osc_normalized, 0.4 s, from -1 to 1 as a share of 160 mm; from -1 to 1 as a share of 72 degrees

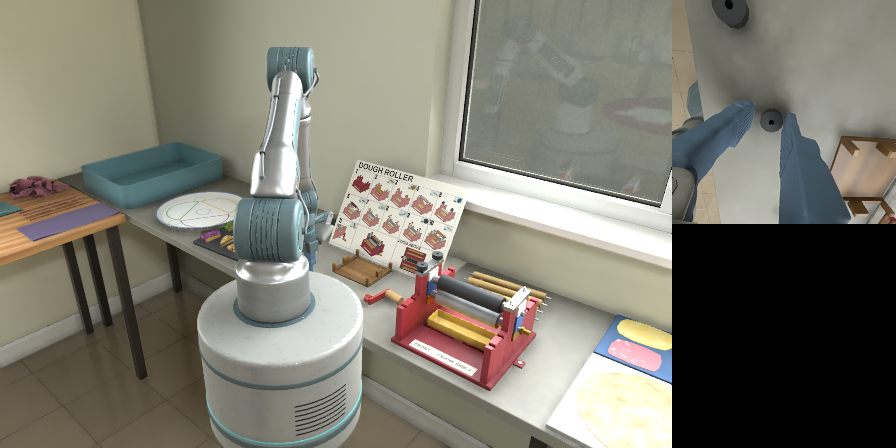R 364 -262 20, 0 -6 -100, 12 -99 6, 38. Base. Camera -828 380 838, 77 -48 -43, -53 -85 0

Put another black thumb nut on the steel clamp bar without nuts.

[0.000, 0.002, -0.040, -0.003, -0.004, -0.005, 0.67, 0.000, 0.000, 0.000]
